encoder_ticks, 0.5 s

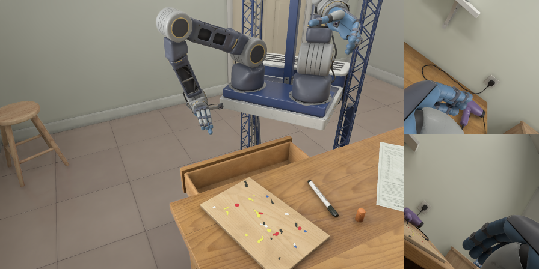R joints 26 58 -4 143 -71 -103 -9, 569 -111 181, 57 60 -56, 52 26 81, 35, tips 12 15 104, 18 63 105, 3 63 105, -10 64 102. L joints 9 -20 -6 136 35 -14 66, 612 251 559, 96 -25 -10, -22 -94 28, 81, tips 13 10 103, 18 -89 104, 3 -89 105, -11 -90 102. Torso joints 497. Camera 1370 384 755, -71 -47 -53, -52 85 -6
2347,2707,2001,3672,1239,877,1946,35,12,15,104,18,63,105,3,63,105,-10,64,102,2147,1816,1980,3595,2444,1890,2795,81,13,10,103,18,-89,104,3,-89,105,-11,-90,102,497

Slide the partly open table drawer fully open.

2325,2772,1955,3679,1112,981,1763,36,13,15,104,18,64,105,3,63,105,-10,64,102,2147,1817,1981,3594,2445,1890,2795,81,13,10,103,18,-89,104,3,-89,105,-11,-90,102,496
